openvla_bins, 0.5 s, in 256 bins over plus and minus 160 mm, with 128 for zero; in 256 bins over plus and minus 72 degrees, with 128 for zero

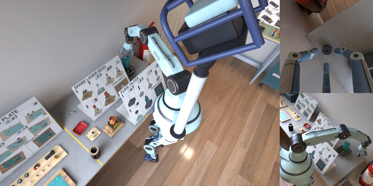R -117 -363 1584, -14 54 83, -16 82 -55, 50, tips 0 -33 147, 29 16 147, -29 17 147. Base. Camera 1121, 6 -59 -80

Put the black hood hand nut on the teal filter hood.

127 133 135 128 128 128 82 128 132 128 125 126 128 131 125 128 128 128 128
